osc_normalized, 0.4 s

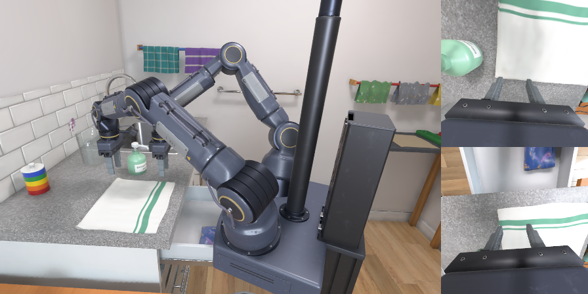R 463 -1 1000, 0 0 -100, -42 91 0, 51. L 635 75 998, 0 0 -100, -42 91 0, 50. Base. Camera -81 663 1451, 39 -83 -39, -90 -43 3

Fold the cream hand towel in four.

[0.040, -0.086, -0.260, 0.000, 0.006, -0.022, 0.02, 0.041, -0.098, -0.249, -0.002, 0.006, -0.025, 0.08, 0.000, 0.000, 0.000]
